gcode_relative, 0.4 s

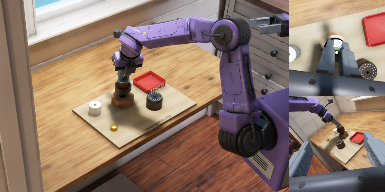R 447 -104 289, 35 93 -10, 89 -36 -26, 94. L 575 359 131, 40 -6 -91, -16 -99 0, 14. Base. Camera -666 1014 1095, 69 -41 -60, -48 -88 5

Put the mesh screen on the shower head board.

T2 G91 G1 X-1.9 Y-0.1 Z30.5 A0.0 B0.0 C0.0 S8.1
